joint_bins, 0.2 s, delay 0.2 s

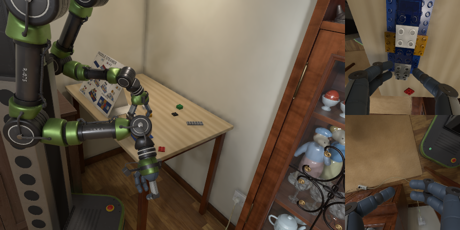R joints -6 -19 116 -43 -81 -114, 370 -278 59, -1 -12 -99, -51 86 -10, 25, tips 0 -22 130, 12 20 130, -12 20 130. L joints -13 -36 131 -21 -62 -128, 302 182 78, 5 -18 -98, 86 51 -5, 39, tips 0 28 145, 12 -27 147, -12 -28 147. Torso joints 675. Base. Camera 384 -860 698, 7 87 -48, 99 -2 11

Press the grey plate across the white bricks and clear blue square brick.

128 128 128 128 128 128 51 128 128 128 128 128 128 128 128 128 129 128 133 129 124 126 80 128 128 128 128 128 128 128 128 128 128 128 128 128
